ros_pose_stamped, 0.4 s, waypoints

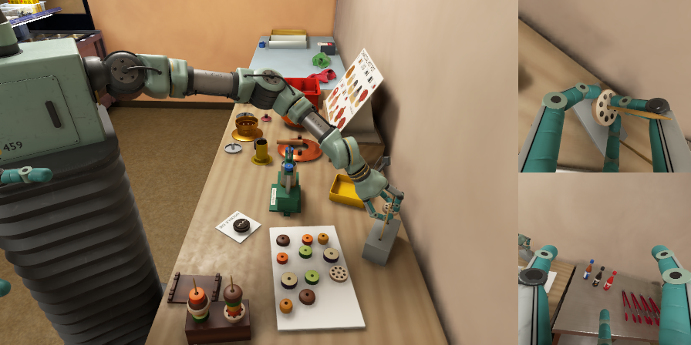R 499 -10 506, 63 77 -7, 76 -63 -14, 142, tips 0 -82 147, 71 41 147, -71 41 147. L 421 803 115, 42 50 -76, 67 40 63, 31, tips 0 18 141, 27 1 142, -25 4 140. Base. Camera 886 129 764, -73 38 -57, 47 88 -2
right_pose: {position: {x: 0.4989, y: -0.0102, z: 0.5064}, orientation: {x: -0.680, y: -0.268, z: -0.594, w: 0.335}}
right_gripper: {position: 0.1421}
right_thumb: {thumb_x: 0.0000, thumb_y: -0.0818, thumb_z: 0.1467}
right_index: {index_x: 0.0707, index_y: 0.0408, index_z: 0.1467}
right_middle: {middle_x: -0.0707, middle_y: 0.0408, middle_z: 0.1467}
left_pose: {position: {x: 0.4213, y: 0.8032, z: 0.1152}, orientation: {x: 0.431, y: 0.833, z: 0.339, w: 0.075}}
left_gripper: {position: 0.0311}
left_thumb: {thumb_x: 0.0000, thumb_y: 0.0183, thumb_z: 0.1415}
left_index: {index_x: 0.0269, index_y: 0.0014, index_z: 0.1421}
left_middle: {middle_x: -0.0250, middle_y: 0.0043, middle_z: 0.1401}
base: {forward: 0.0000, left: 0.0000, turn_left: 0.000}

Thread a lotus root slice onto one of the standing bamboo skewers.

right_pose: {position: {x: 0.4997, y: -0.0083, z: 0.5061}, orientation: {x: -0.681, y: -0.269, z: -0.594, w: 0.334}}
left_pose: {position: {x: 0.4177, y: 0.7995, z: 0.0866}, orientation: {x: 0.440, y: 0.835, z: 0.325, w: 0.067}}
left_gripper: {position: 0.0163}
left_thumb: {thumb_x: 0.0000, thumb_y: 0.0125, thumb_z: 0.1394}
left_index: {index_x: 0.0033, index_y: -0.0025, index_z: 0.1349}
left_middle: {middle_x: -0.0046, middle_y: -0.0027, middle_z: 0.1352}
base: {forward: 0.0001, left: 0.0003, turn_left: 0.000}
